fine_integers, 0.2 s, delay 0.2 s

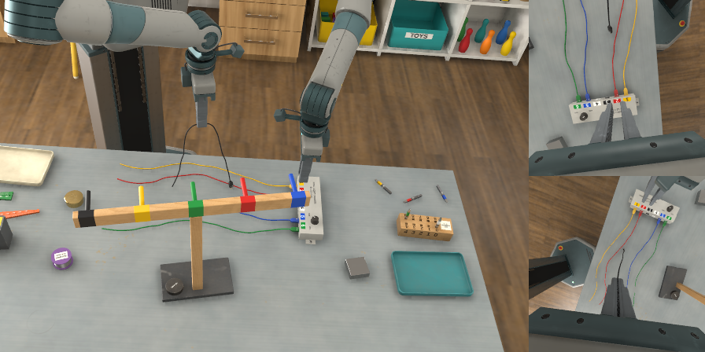R 481 -40 1052, 0 0 -100, 92 -39 0, 2. L 652 172 896, 0 0 -100, -81 58 0, 18. Camera 1377 -565 2022, -51 43 -75, 57 82 8
48082,-3967,105207,26196,17293,18,180,65208,17243,89645,14301,-27931,13,1773

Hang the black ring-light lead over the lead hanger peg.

48377,-5185,111837,26203,17286,28,0,65091,17268,89683,14305,-27936,11,1773
